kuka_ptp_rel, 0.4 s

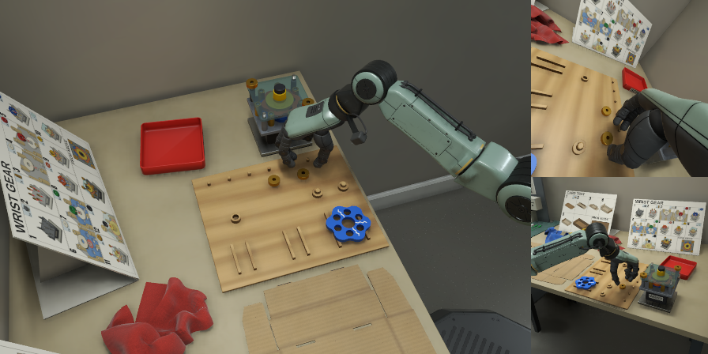R joints 7 8 100 16 -75 -25, 617 4 881, -1 0 -100, 95 32 -1, 38, tips 19 27 148, 31 84 150, 9 85 150, -13 49 80. Torso joints 720. Base. Camera 263 716 1786, 34 -53 -77, -85 -52 -2

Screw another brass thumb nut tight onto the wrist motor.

PTP_REL {A1 0.00, A2 -0.07, A3 -0.54, A4 0.16, A5 0.50, A6 -0.29}
